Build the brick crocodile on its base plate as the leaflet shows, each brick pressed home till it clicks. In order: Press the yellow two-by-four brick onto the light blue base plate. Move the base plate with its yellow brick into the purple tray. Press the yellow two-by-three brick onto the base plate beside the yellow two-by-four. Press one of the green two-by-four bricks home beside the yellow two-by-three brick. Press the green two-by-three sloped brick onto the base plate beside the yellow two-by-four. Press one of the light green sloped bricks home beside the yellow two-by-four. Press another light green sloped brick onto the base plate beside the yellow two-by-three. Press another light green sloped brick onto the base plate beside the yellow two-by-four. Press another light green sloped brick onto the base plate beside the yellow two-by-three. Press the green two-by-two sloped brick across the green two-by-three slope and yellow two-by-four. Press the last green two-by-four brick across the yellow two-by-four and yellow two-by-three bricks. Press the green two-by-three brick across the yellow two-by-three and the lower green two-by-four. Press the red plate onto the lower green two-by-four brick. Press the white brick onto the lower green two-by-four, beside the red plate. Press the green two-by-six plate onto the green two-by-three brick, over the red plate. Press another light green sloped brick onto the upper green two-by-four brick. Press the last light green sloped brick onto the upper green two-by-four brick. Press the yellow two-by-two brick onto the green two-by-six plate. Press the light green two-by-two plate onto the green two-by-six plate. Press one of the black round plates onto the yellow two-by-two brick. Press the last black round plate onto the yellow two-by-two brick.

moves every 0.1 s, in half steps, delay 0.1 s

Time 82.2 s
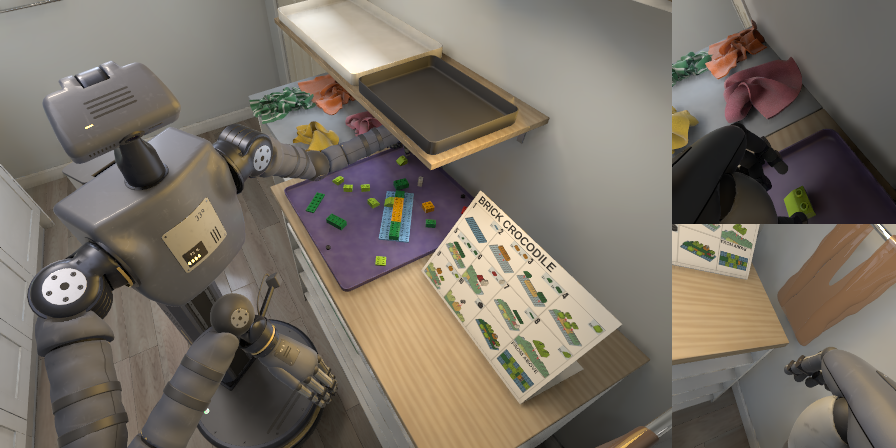C548 R471693322500600500592500460096t515488623i521606624m504606625r487607622l472604602e407665265 L546727544527595512541500409026t515482624i515425625m507457574r490460566l479461560e469691483

L500500500
L500504500
L501520501
L501536501
L500542500
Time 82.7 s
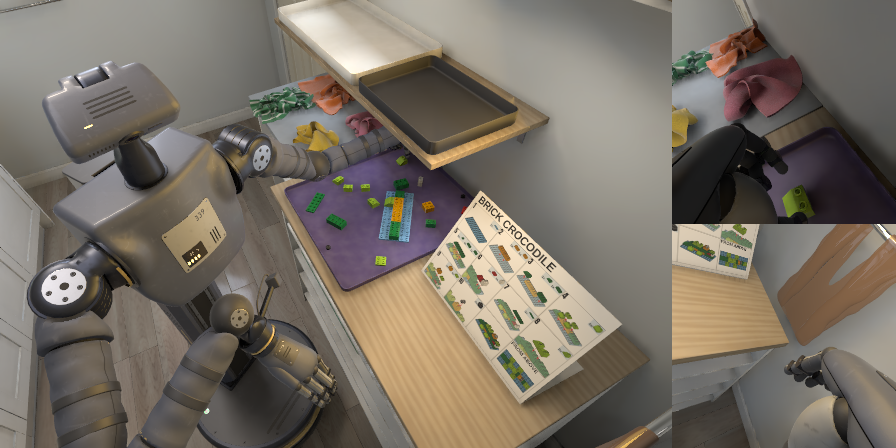C548 R471693322500600500592500460096t515488623i521606624m504606625r487607622l472604602e407665265 L546729544527596512541500409026t515482624i515425625m507457574r490460566l479461560e469692483

L500538500t500496500i500504500
L500528500
L500518500t500496500i500504500
Lt500496500i500504500
Li500504500
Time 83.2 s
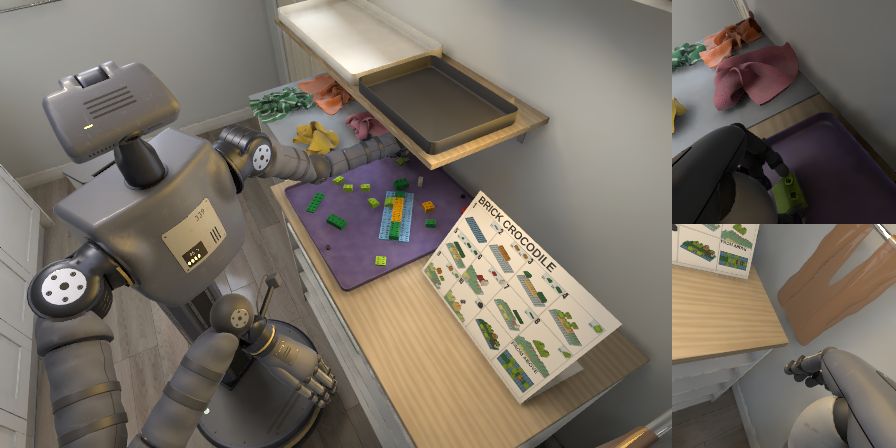C548 R471693322500600500592500460096t515488623i521606624m504606625r487607622l472604602e407665265 L547737544527596512541500409020t515478624i515429625m507457574r490460566l479461560e470693481

Lt500497500i500504500
Lt500496500i500505500
Lt500501500i500501500
Lt501486497i502514496m500500498r500500498l500499499
L499496499t502471490i504528489m500500497r500500497l500500497
L499478499t504461483i506537482m500500497l501500497
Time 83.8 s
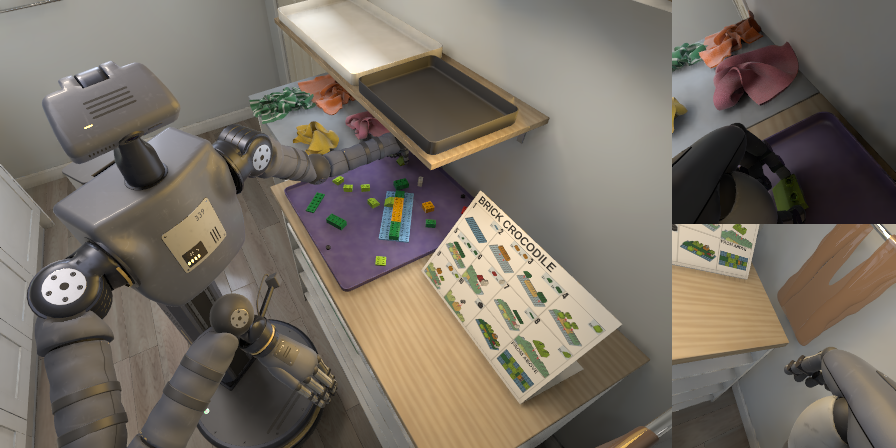C548 R471693322500600500592500460096t515488623i521606624m504606625r487607622l472604602e407665265 L547737544527596512541500409014t515475624i515434625m507457573r490460565l479461559e470693481

L499456496i507535483m500500497r500500497l501500497
L493444476500506500500t504462483i507537482m500500497r500500497l501499497
L484448449499516501500m500500497r500500497
L477468425499520501500m500500497r500500497l500500498e446530497
L474488411500522500500t505463484m500500497r500500497l500500498e439534490
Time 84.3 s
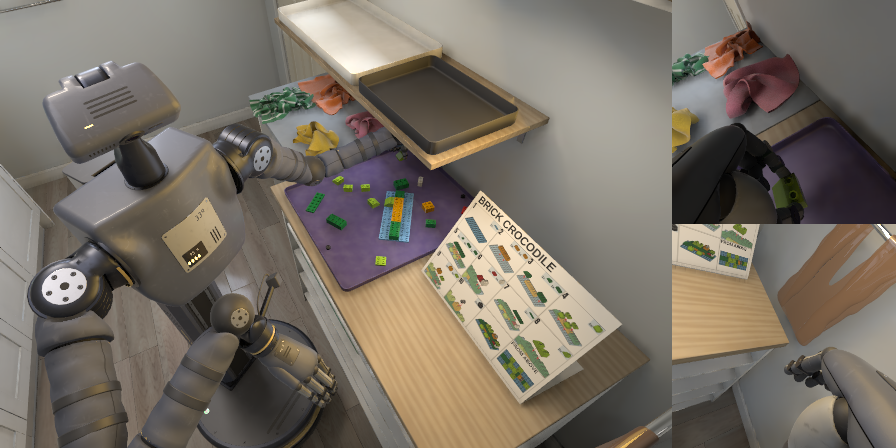C548 R471693322500600500592500460096t515488623i521606624m504606625r487607622l472604602e407665265 L544725534528596510532500405013t515473624i516433625m507457568r490460560l479460554e462697482

L471500405500524500500
L471502405499524501500m500500497r500499498l500499498
L473502404499524501500
L473502404499524501500e449522483
L470502404500524500500m500499498r499499499l500499499e451518484
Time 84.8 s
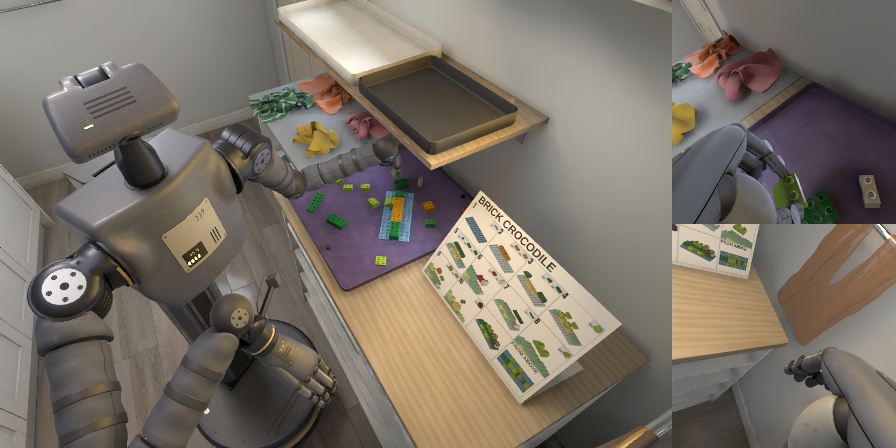C548 R471693322500600500592500460096t515488623i521606624m504606625r487607622l472604602e407665265 L536725509529596504511501401013t515473624i516433625m507457565r490460558l479459552e448705476

L471502405499524499500e453516484
L473502404497524500500e461514483
L473502404499524501500m500499499r500499499e465512484
L471502405499524501500e466510483
L474506411499522501500e468508484
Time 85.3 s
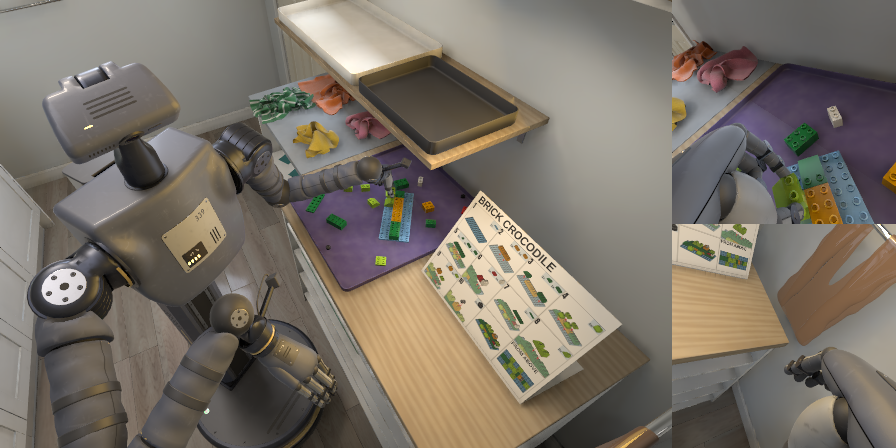C548 R471693322500600500592500460096t515488623i521606624m504606625r487607622l472604602e407665265 L529725483529596497489500401014t515473624i516433625m507455562r490458556l478458551e437708472

L479510431500518500500e475506488
L486516455500512500500r500499499e479504493
L493512479497508500500
hold
hold
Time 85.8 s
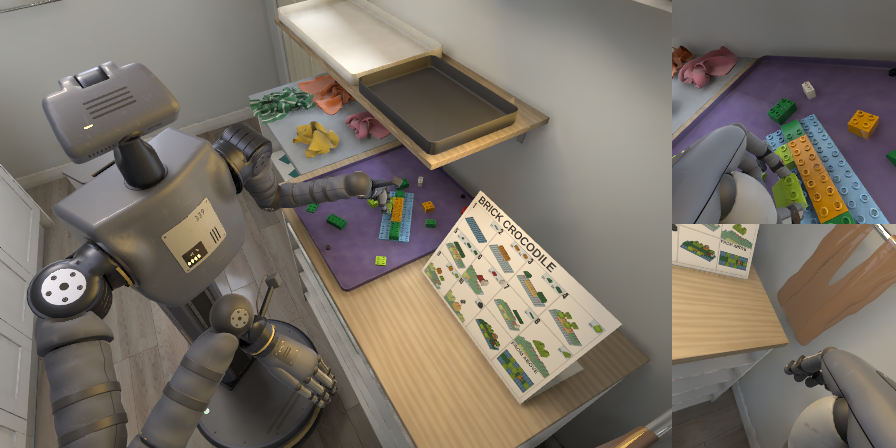C548 R471693322500600500592500460096t515488623i521606624m504606625r487607622l472604602e407665265 L525728472529596494479500402014t515473624i516433625m507455562r490457556l478458551e432709470

L500500500
L500504500500498500500
L503516500500494500500
L504528499500492500500
L504530499
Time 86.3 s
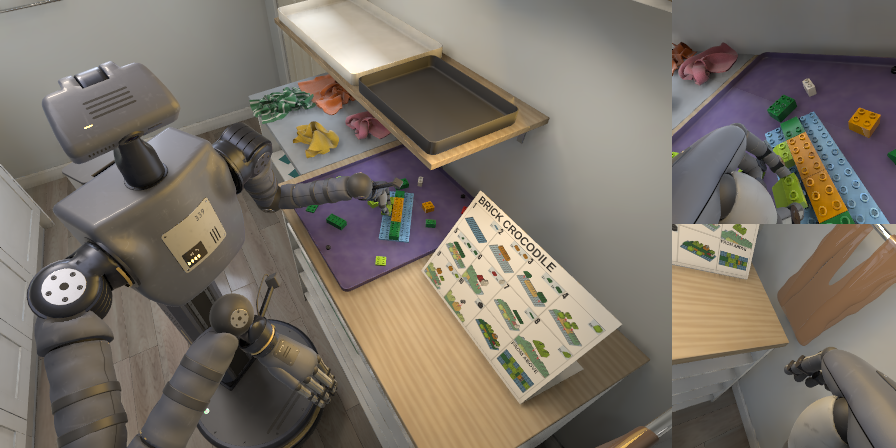C548 R471693322500600500592500460096t515488623i521606624m504606625r487607622l472604602e407665265 L526731472529596494482500402014t515473624i516433625m507455562r490457556l478458551e432710468

L503524500t506462483
L500516500
L501508499
L503504503
hold
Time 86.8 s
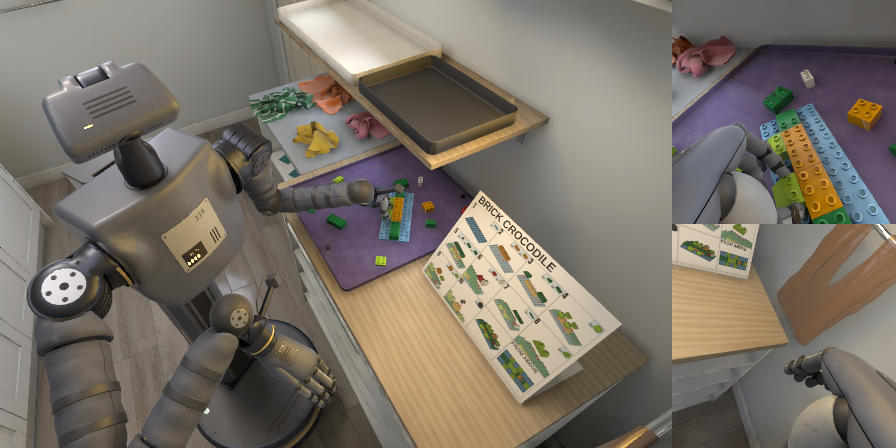C548 R471693322500600500592500460096t515488623i521606624m504606625r487607622l472604602e407665265 L526735472529596495483500402014t515473624i516434625m507455562r490457556l478458551e432710467

L501502499
L500502494
L499502499
L499502504
hold
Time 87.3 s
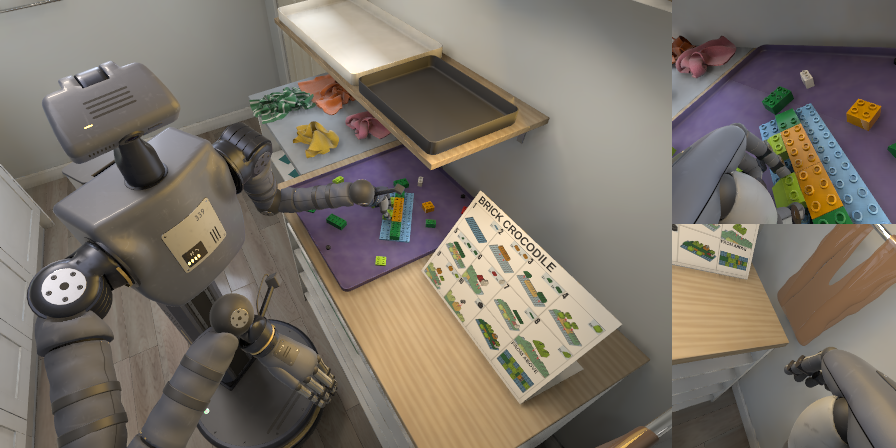C548 R471693322500600500592500460096t515488623i521606624m504606625r487607622l472604602e407665265 L526735472529596495483500402014t515473624i516434625m507455562r490457556l478458551e432711467

L500504500
L499512499
L499520499
L499526499506498500500
L500526497508500500500e496500501
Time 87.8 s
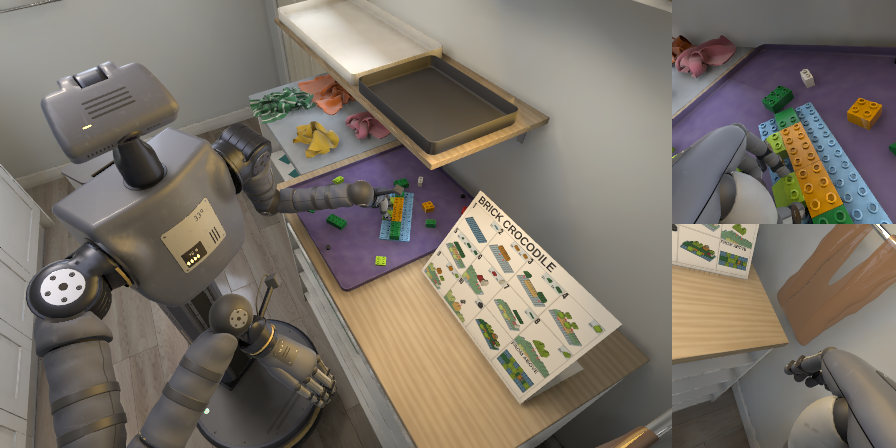C548 R470693322500600500592500460096t515488623i521606624m504606625r487607622l472604602e407664265 L526736472530595497483502401014t516473624i516433625m507455562r490457556l478458551e431711466

L500524500503500503500
L501524501496500504500
hold
hold
L501510501496498504500t502471489i504530488
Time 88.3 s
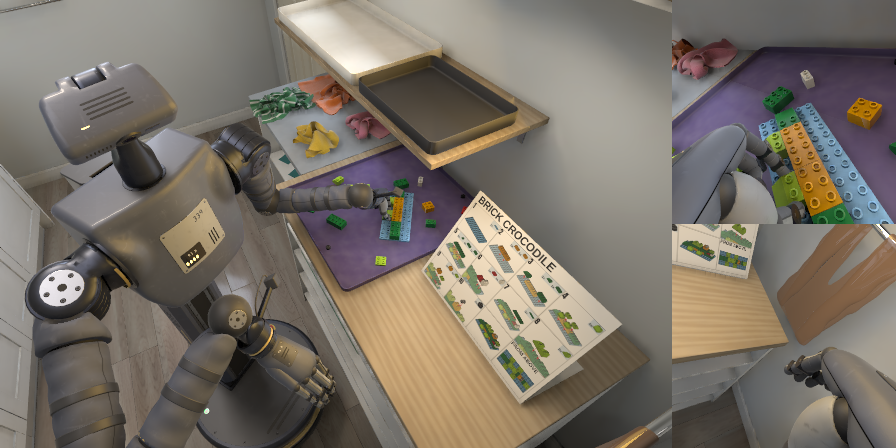C548 R470693322500600500592500460096t515488623i521606624m504606625r487607622l472604602e407665265 L526736471531595497483502402013t516472624i516433625m507455562r490457556l478458551e431710467

L501500501t501490498i501511498
L501500501t500501500i500499500
L500500500t501502500i501498500
L500496500t501502500i500497500
L500490500t500503500i500496500
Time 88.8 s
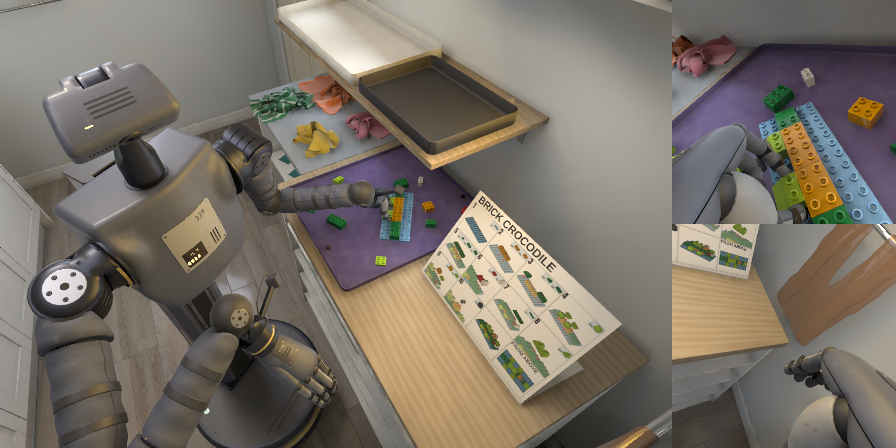C548 R471693322500600500592500460096t515488623i521606624m504606625r487607622l472604602e407665265 L526736471529596495483500401018t516476624i516430625m507455562r490457556l478458551e432711467

L500476500t500509500i500492500m500501505r500500503l500500503
L500466500500500503500t499507500i499494500m500502507r500501503l500501503
L503470500503500514500t499504500i499498500m500502508r500502507l501502506
L507480499505502526500m499500506r500501504e559492515
L509484497505502531500i500501500m499500505r500500504l500500503e569488516
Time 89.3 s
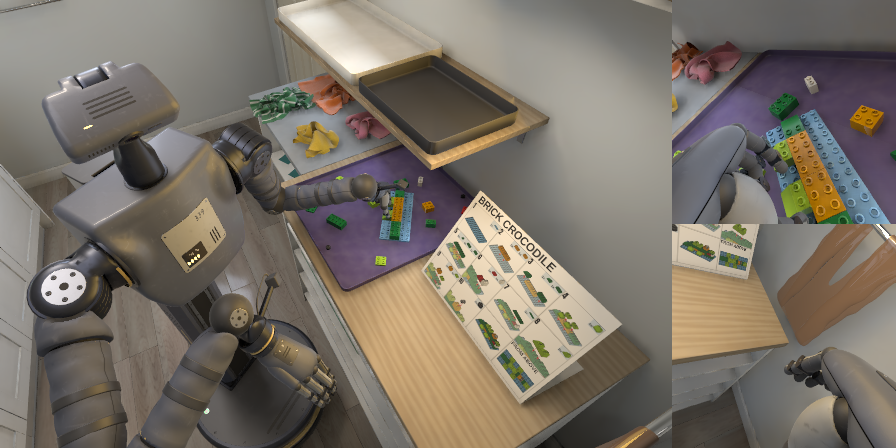C548 R471693322500600500592500460096t515488623i521606624m504606625r487607622l472604602e407665265 L526729471519598497483500401027t515483624i515424625m507457571r490459562l479460557e439710469

L510482502505500531500r500500502l500500502e567502482
L507484501505498528500m500500502r500500502l500500502e556530411
L501492496503500520500r500500502e532528413
L497500494r500500502e509512460
Ll500501501
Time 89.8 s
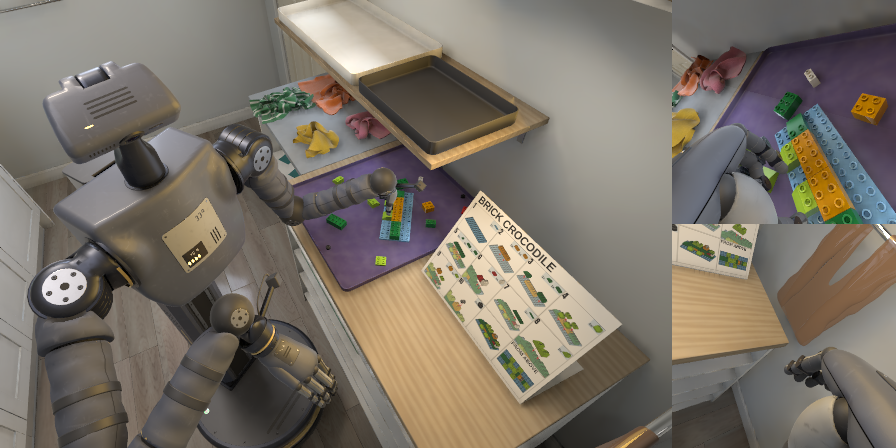C548 R471693322500600500592500460096t515488623i521606624m504606625r487607622l472604602e407664265 L527726471499600500483500401027t515482624i515424625m506457574r490459565l479460559e451713457

Lr500501501
hold
hold
R500494497e500494500 L500492497e499494499
R500480500e500480500 L499480499e500480500
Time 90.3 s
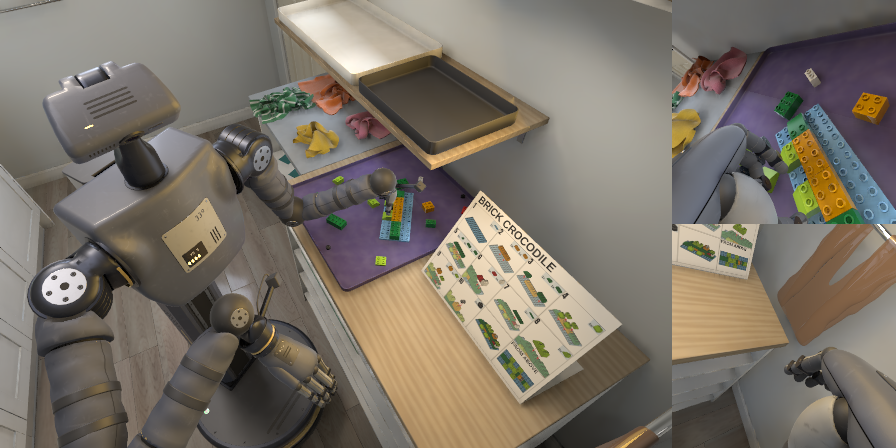C548 R471692322500600500592500460096t515488623i521606624m504606625r487607622l472604602e407664265 L527726471499600500483500401027t515482624i515424625m506457574r490460566l478461560e451713457

R499470501e500470500 L500470500e500468500
R499470501e500470500 L501472501e499470499
R500482500e500482500 L500482500e499482499
hold
hold
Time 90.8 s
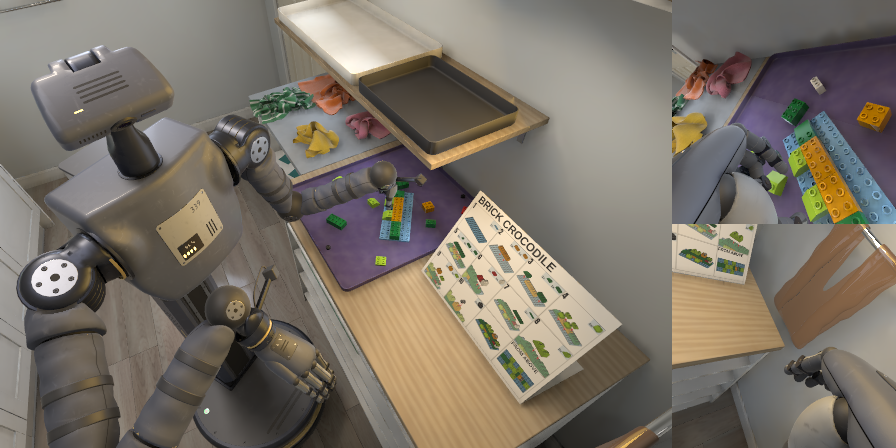C548 R471687322500600500592500460096t515488623i521606624m504606625r487607622l472604602e407658265 L527720471499600500483500401027t515482624i515424625m506457574r490460566l478461560e451707457

hold
hold
R499500501 L493486513500484497500e510510456
L483476528500468497500e525516414
L468480548500454500500e531510406
L457494562500442500500e533502425
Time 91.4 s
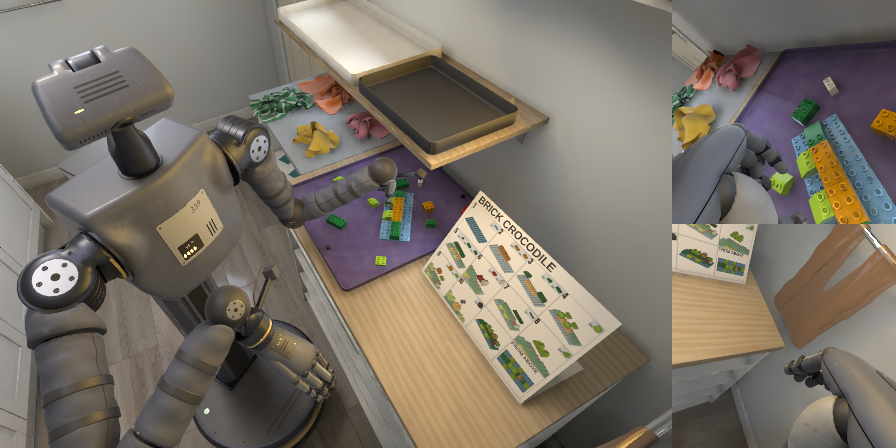C548 R471687323500600500592500460096t515488623i521606624m504606625r487607622l472604602e407659265 L524717475501600500498500400027t515482624i515424625m506457574r490460566l478461560e455710443

L453520566501436501500e526498452
L458540560501436501500e521496473
L476546538501450501500e521494471
L490540515501464501500e524494462
L497524503e516496473
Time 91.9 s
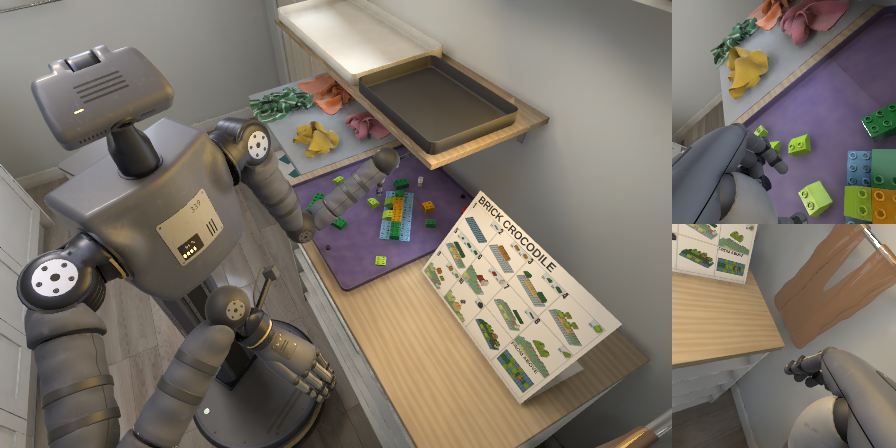C548 R471687323500600500592500460096t515488623i521606624m504606625r487607622l472604602e407659265 L515725489500600499547499412027t515482624i515424625m506457574r490460566l478461560e461708432

R500500497 L500508500503494500500
L499500501
L499500501500500500500
L500502500
L500518500
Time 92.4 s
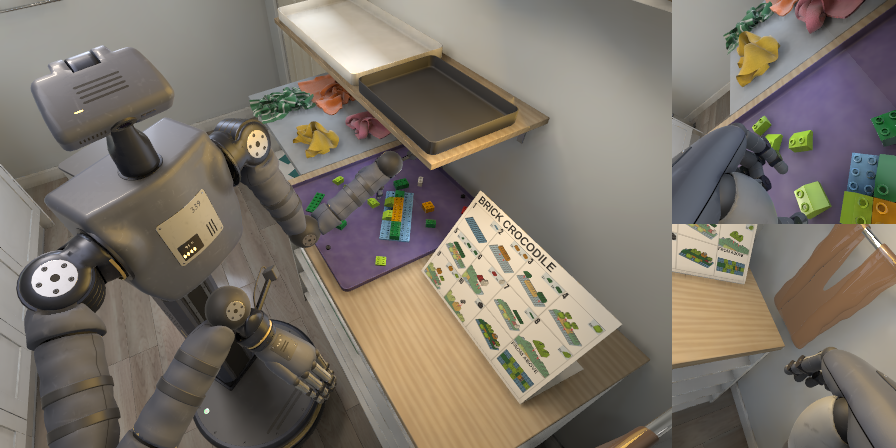C548 R471687322500600500592500460096t515488623i521606624m504606625r487607622l472604602e407659265 L515727489500600500552500415027t515482624i515424625m506457574r490460566l478461560e462708431

L500536500
L499542501
L499538501t500496500i500504500
L500528500t500495500i500505500
L500518500
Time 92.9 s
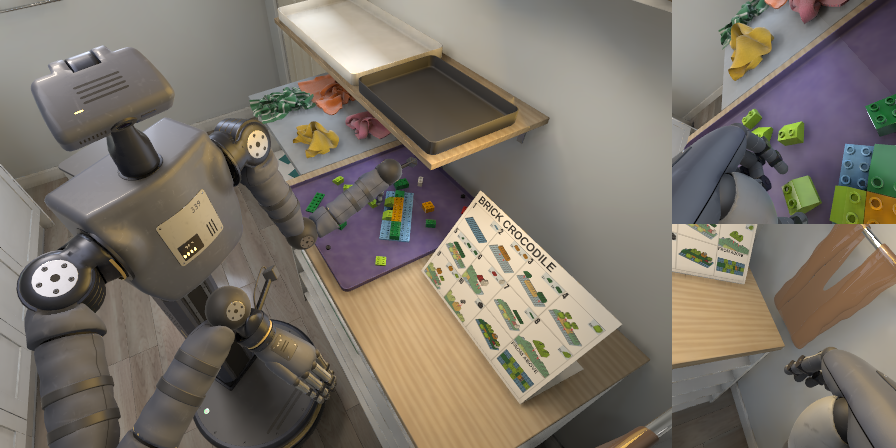C548 R471687322500600500592500460096t515488623i521606624m504606625r487607622l472604602e407659265 L515735489500600500552500415026t515482624i515425625m506457574r490460566l478461560e460709430

Lt500496500i500505500
Li500505500
Lt500497500i500505500
Lt500497500i500505500
Lt500494499i500507498
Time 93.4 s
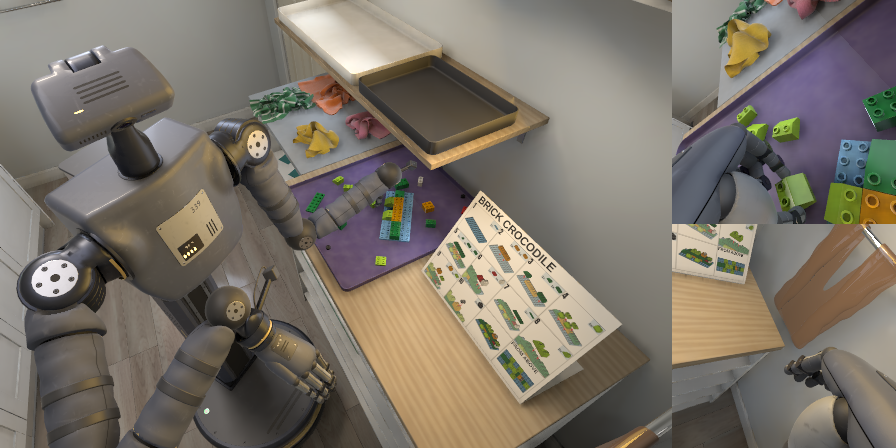C548 R471687322500600500592500460096t515488623i521606624m504606625r487607622l472604602e407659265 L515737489500600500552500415017t515477624i516432626m506457574r490460566l478461560e459709429

Lt502478494i503522493m500500497r500500498l501499498
L500496500t504465486i506534484r500500497
L500478500t504461483i506536482m500500497l501499497
L504458499500502500500t505461483i507537481m500500497r500500497l501500497
L523448495500520500500t504462484m500500497r500500497
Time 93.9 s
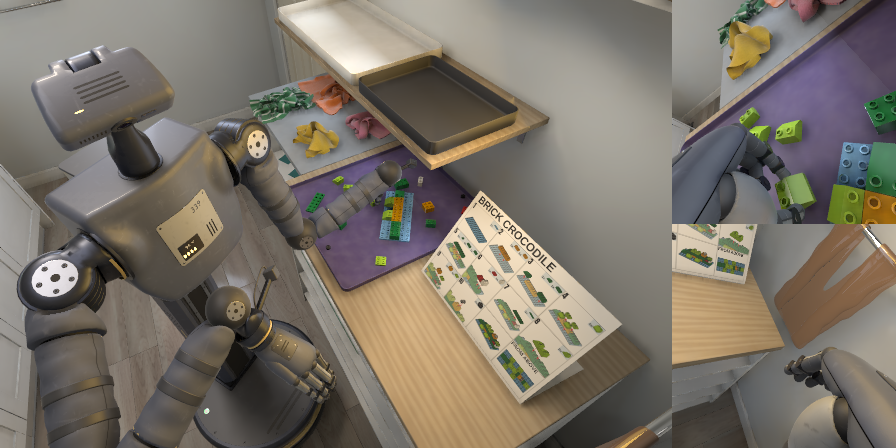C548 R471687322500600500592500460096t515488623i521606624m504606625r487607622l472604602e407659265 L515733489500600500552500414013t515474624i516434625m506457570r490460563l479460557e460709430

L548448492500540500500m500500497r500500497l500500498
L571466489500552500500m500500497r500500497l500500498e515496527
L586488485500558500500e514494528
L591500484500562500500m500500497r500499497l500499498
L589504485499560499500
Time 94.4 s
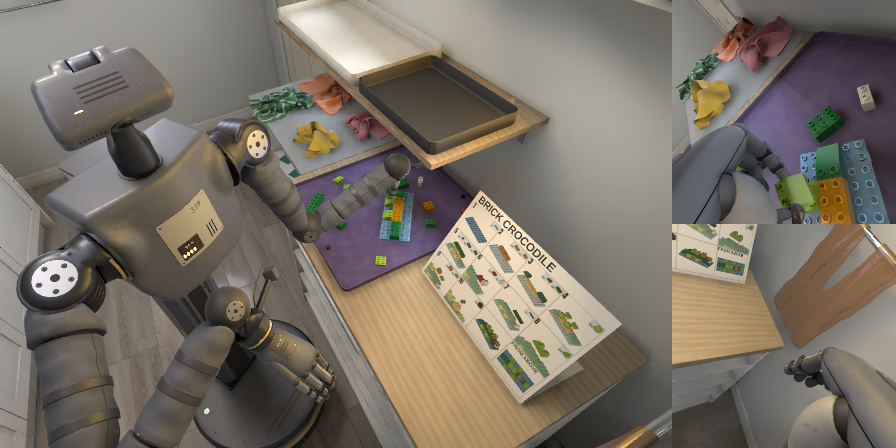C548 R471687322500600500592500460096t515488623i521606624m504606625r487607622l472604602e407658265 L534725486500600500507500400013t515474624i515434625m506456566r490460559l479460554e465707436

L568512489499548499500
L543516492499534499500t504461483m500499498r499499499l500499498
L521512496500518497500
hold
Lm500499499r500499499
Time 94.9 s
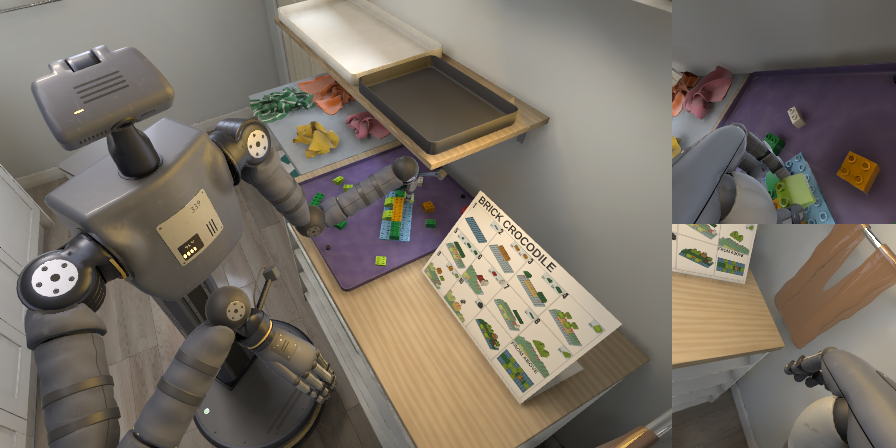C548 R471687322500600500592500460096t515488623i521606624m504606625r487607622l472604602e407659265 L545728484500600500480500402014t515474624i515434625m506456563r490459557l478459551e466706439

L499500499500500500500
L500502500
L499516501
L500528503500498500500
L499530501
L499522501
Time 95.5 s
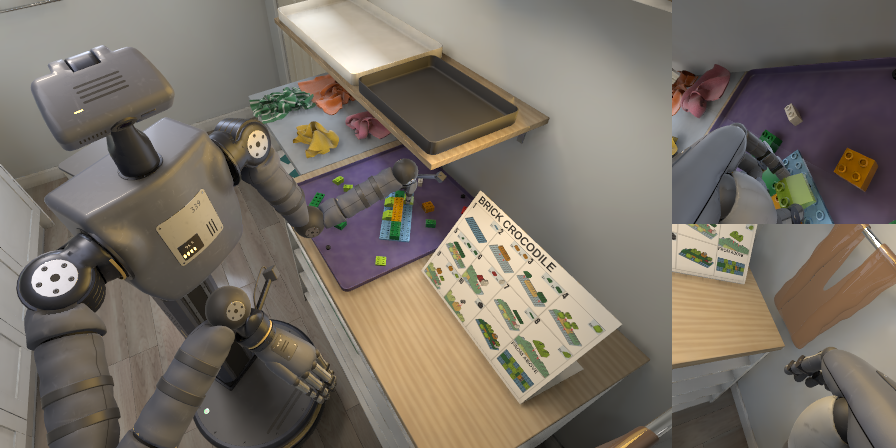C548 R471687322500600500592500460096t515488623i521606624m504606625r487607622l472604602e407659265 L545732484500600500481500402014t514474624i515434625m506455563r490458556l478459551e465707439

L497514500
L497508500
L497504497
L497502497
L499502501
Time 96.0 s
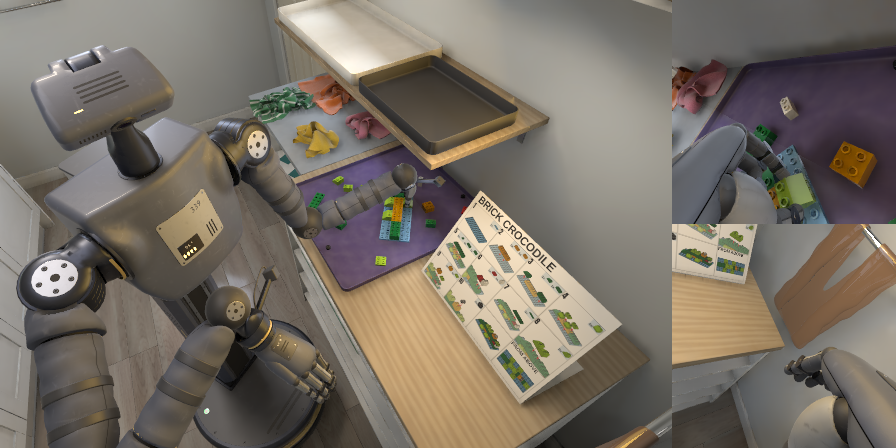C548 R471687322500600500592500460096t515488623i521606624m504606625r487607622l472604602e407659265 L544735484500600500481500402014t515474624i515434625m506455563r490458556l478459551e464707438

L500502506
L500500503
L501500496
L500502497
L500504500
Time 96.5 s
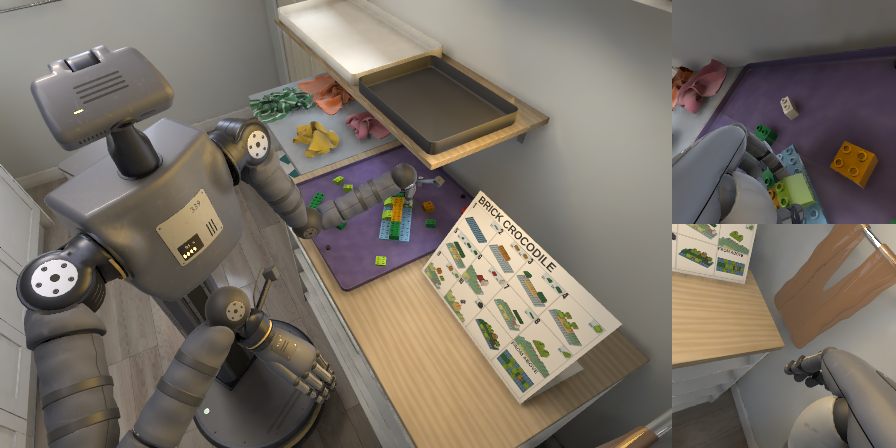C548 R471687322500600500592500460096t515488623i521606624m504606625r487607622l472604602e407659265 L544735484500600500481500402014t514474624i515434625m506455563r490458556l478459551e464707438

L500512503
L500520503
L500524500504500499500e487504510
L500526500508500500500e481506515
L500524500504500501500e487504518
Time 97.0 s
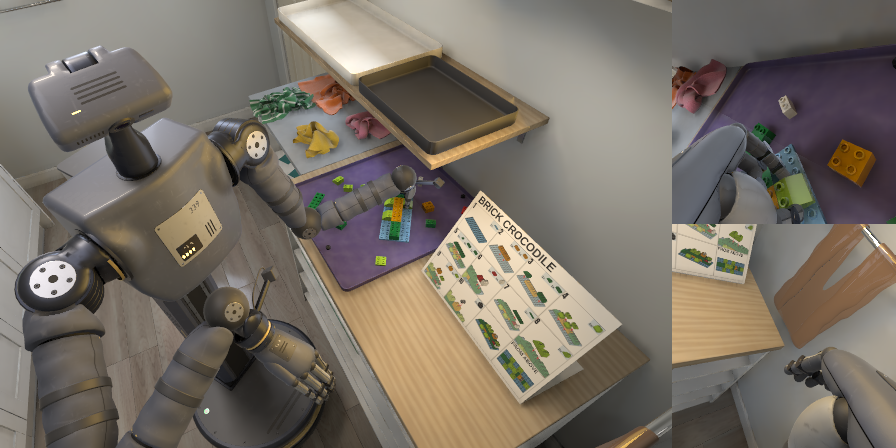C548 R470687322500600500592500460096t515488623i521606624m504606625r487607622l472604602e407659265 L544736484502600503481503402014t514474624i515434625m506455563r490458556l478459551e462708440

L500524503494500503500e494502517
Le497500511
hold
hold
hold
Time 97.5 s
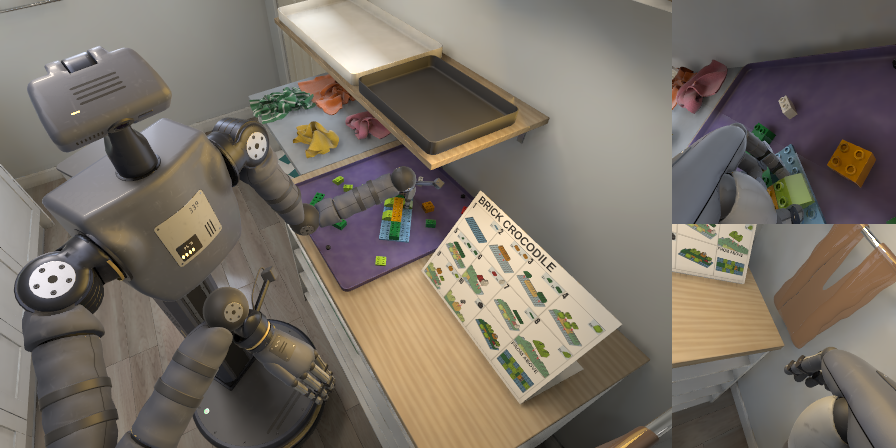C548 R470687322500600500592500460096t515488623i521606624m504606625r487607622l472604602e407659265 L544736484502600501481502402014t514474624i515435625m506455563r490458556l478459551e462708442

L501510501t502480494i503520493
L500500503497500503500t500501500i500501500
L500498503t500502500i500499500
Lt500502500i500497500
L499494499t500502500i500496500
L499488499t500507500i500492500m500501503r500501502l500501501
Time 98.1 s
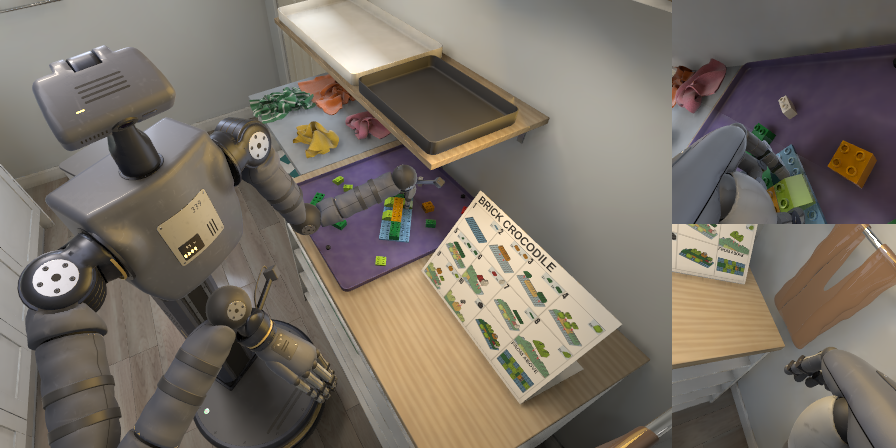C548 R471687322500600500592500460096t515488623i521606624m504606625r487607622l472604602e407659265 L544736485500600500481500402019t514477624i515432625m506455563r490458556l478459551e462708442

L500472500500504500500t501506500i500492500m500501506r500503503l501503503
L497460506499512501500t501504500i500495500r500501506l500502505
L480456517499532501500t501500500m500500506r500501504l500501503
L459460529500552500500m500500506r500500503l500500502
L444474538500562500500m500501505r500500502l500499503
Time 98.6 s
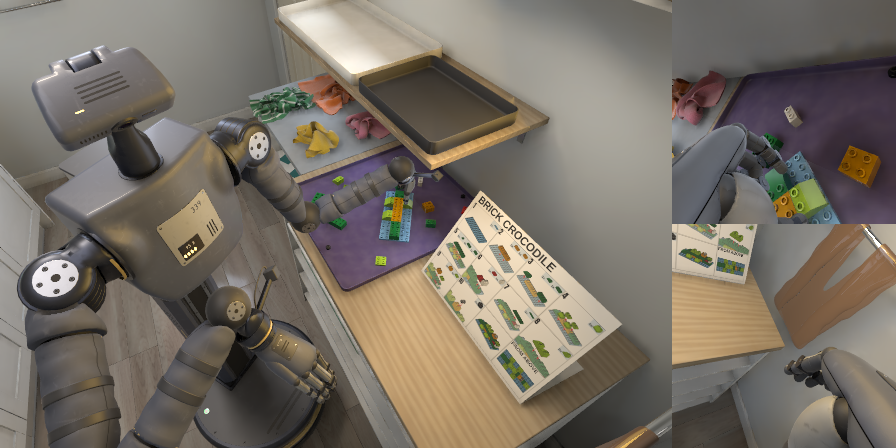C548 R471687322500600500592500460096t515488623i521606624m504606625r487607622l472604602e407659265 L541727487500600500465500406028t515483624i515424625m506456570r490460562l478461555e456708448

L439488543500564500500r500500502e403500570
L439498546500564500500r500500502
L439500546499562499500r500500502l501500501
L437500545497562500500r500500502
L436500543500564500500l501500501
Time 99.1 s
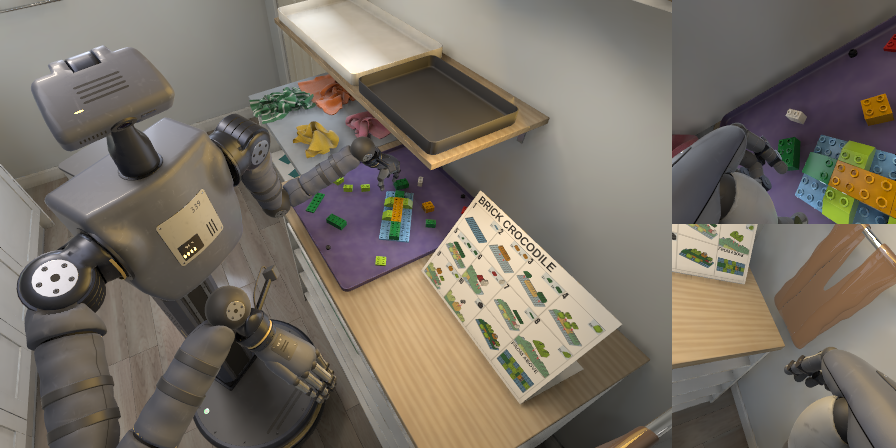C548 R471687322500600500592500460096t515488623i521606624m504606625r487607622l472604602e407659265 L525725498500600500419500442027t515482624i515424625m506457574r490460565l478460558e431705466

L436502546500564500500l500501501
L440504545499560499500
L454508534499548499500
L470512521499534499500
L484508510497518500500
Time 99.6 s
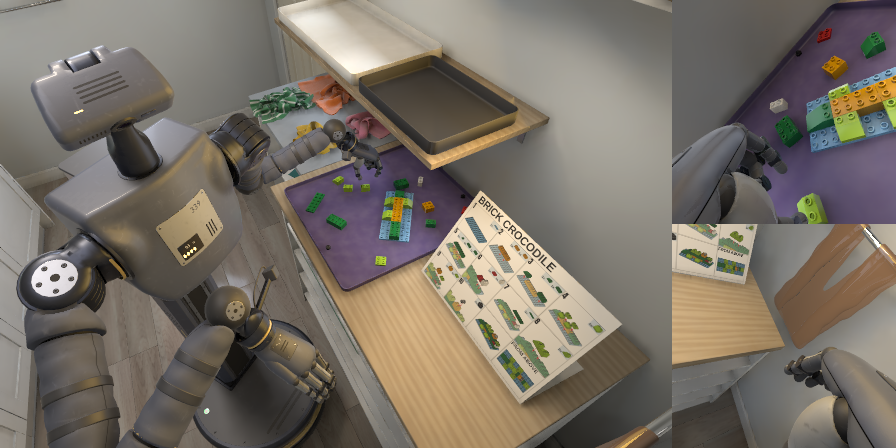C548 R471687322500600500592500460096t515488623i521606624m504606625r487607622l472604602e407659265 L511725508500600501401500487027t515482624i515424625m506457574r490460566l478461559e416696478

hold
hold
L500502500
L500506500
L501520499
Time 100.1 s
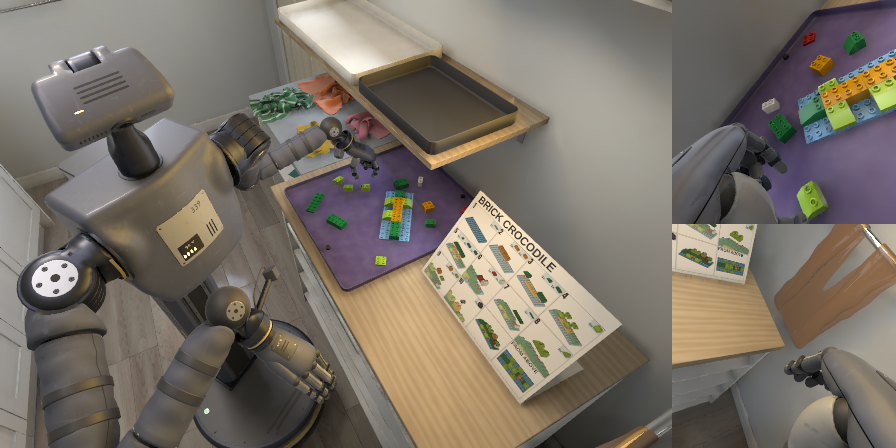C548 R471687322500600500592500460096t515488623i521606624m504606625r487607622l472604602e407659265 L509726509500600500400500495027t515482624i515424625m506457574r490460566l478461560e414694479

L500538497501498501500
L499544499
L500540500t500496500i500504500
L500528500
L500518500t500496500i500504500
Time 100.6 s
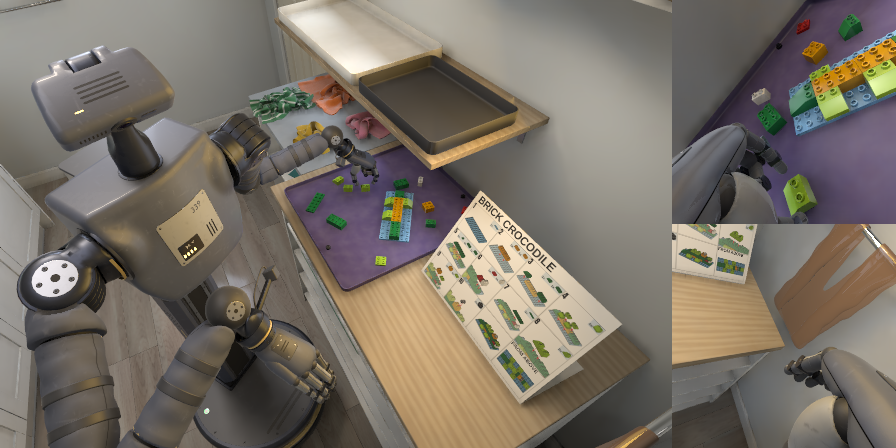C548 R471687322500600500592500460096t515488623i521606624m504606625r487607622l472604602e407659265 L509736509499600500400499494024t515481624i515426625m506457574r490460566l478461560e414696476

Lt500496500i500504500
Li500504500
Lt500497500i500504500
Lt500497500i500504500
Lt500496500i500504500
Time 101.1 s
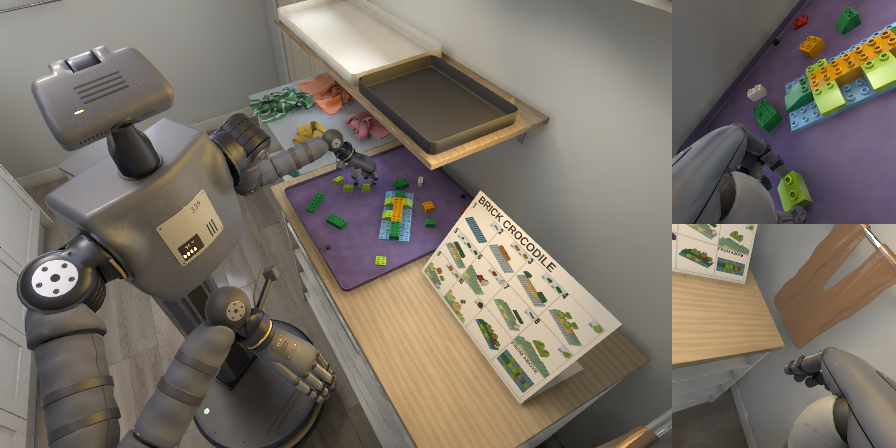C548 R471687322500600500592500460096t515488623i521606624m504606625r487607622l472604602e407659265 L509737509500600500400500494016t515476624i515431625m506457574r490460566l478461559e414696476

Lt500494499i501506499
Lt502479494i503520494m500500498r500499498l501499498
Lt504466486i506533485m500500497r500500497
L500496500t504462483i506537482m500500497l501499497
L499478499t504462483i507538482m500500497r500500497
L501456496500504500500m500500497r500500497l500500498
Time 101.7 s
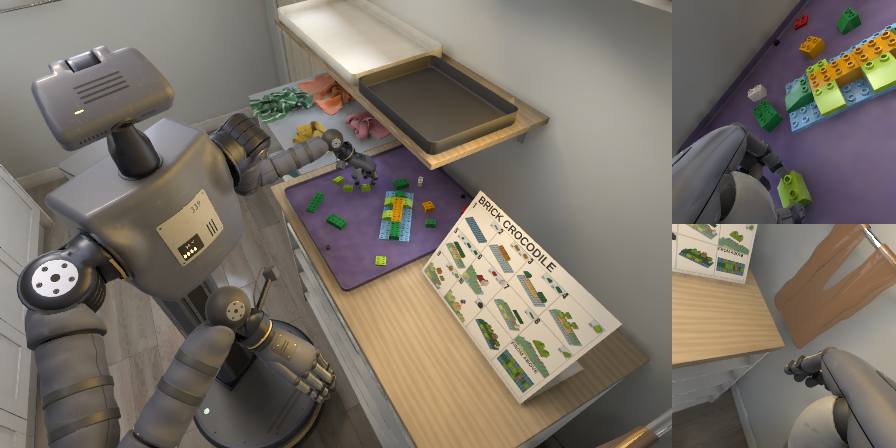C548 R471687322500600500592500460096t515488623i521606624m504606625r487607622l472604602e407659265 L509735509500600500400500494013t515473624i516433625m506457570r490460563l479460557e414696476

L510446487500522500500m500500497r500500497l500500498
L523450475499544499500m500500497r500500497l500500498
L531468461500558500500e536476543
L539486451500564500500m500500497r500499497l500499498
L544496445499568501500
